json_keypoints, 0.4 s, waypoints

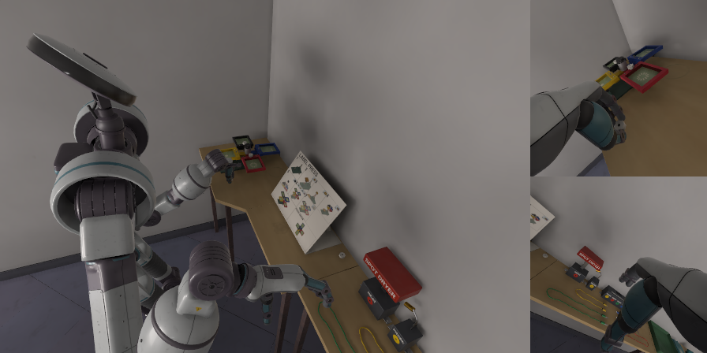R 396 -574 386, 27 -26 -93, 95 -11 30, 119, tips 21 -14 152, 30 130 154, 6 130 155. L 460 292 101, 11 5 -99, -31 -95 -8, 15, tips 21 -40 153, 34 -77 154, 8 -74 154. Base. Camera 200 -827 1019, 30 72 -62, 93 -36 3
{"right": {"points": [363.7, -542.7, 497.3, 329.9, -566.6, 364.9, 461.6, -581.2, 407.0], "thumb": [21.3, -13.6, 151.9], "index": [29.9, 129.6, 153.6], "middle": [5.7, 130.3, 154.5]}, "left": {"points": [446.6, 286.5, 219.7, 454.9, 275.3, 99.2, 465.8, 308.9, 102.0], "thumb": [21.0, -39.5, 152.9], "index": [33.9, -76.9, 154.3], "middle": [8.2, -73.8, 153.8]}, "base": [0.0, 0.0, 0.000]}

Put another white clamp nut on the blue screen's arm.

{"right": {"points": [363.8, -542.7, 497.9, 330.0, -566.5, 365.6, 461.7, -581.2, 407.6], "thumb": [21.2, -13.5, 151.9], "index": [30.0, 129.5, 153.6], "middle": [5.7, 130.2, 154.5]}, "left": {"points": [498.2, 333.0, 255.9, 528.7, 335.8, 139.4, 535.4, 354.2, 143.4], "thumb": [23.1, -51.0, 150.0], "index": [32.2, -69.0, 152.0], "middle": [8.2, -69.0, 151.8]}, "base": [0.2, 0.0, 0.000]}
